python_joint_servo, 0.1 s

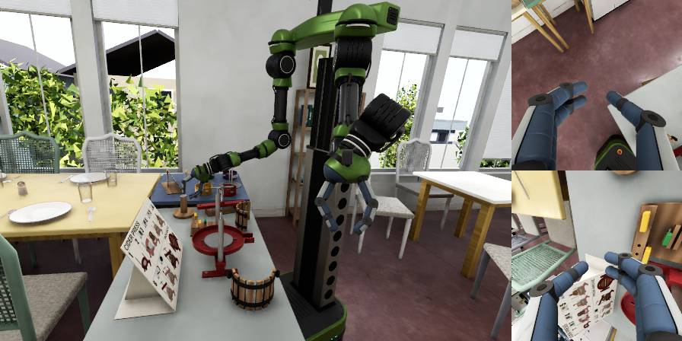R joints 3 -10 87 -58 -7 -115, 560 -259 922, 55 -2 -83, -81 21 -54, 23, tips 0 -21 145, 12 19 147, -12 19 147. L joints 50 22 98 38 -99 76, 512 632 1163, 32 41 -85, 58 -80 -16, 28, tips 0 23 145, 12 -22 146, -12 -22 146. Torso joints 819. Base. Camera 900 920 1386, -51 -82 -27, -86 51 5
right.servo_j([0.061, -0.170, 1.510, -1.005, -0.115, -2.008])
right.gripper.move(0.023)
right.move_thumb(0.000, -0.021, 0.145)
right.move_index(0.012, 0.019, 0.147)
right.move_middle(-0.012, 0.019, 0.147)
left.servo_j([0.869, 0.384, 1.711, 0.656, -1.735, 1.330])
left.gripper.move(0.028)
left.move_thumb(0.000, 0.023, 0.145)
left.move_index(0.012, -0.022, 0.146)
left.move_middle(-0.012, -0.022, 0.146)
torso.move(0.819)
base.move(0.000, 0.000, 0.000)

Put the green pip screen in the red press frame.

right.servo_j([-0.007, -0.137, 1.439, -0.691, -0.383, -2.274])
right.gripper.move(0.024)
right.move_index(0.012, 0.020, 0.147)
right.move_middle(-0.012, 0.020, 0.147)
left.move_index(0.012, -0.022, 0.147)
left.move_middle(-0.012, -0.022, 0.147)
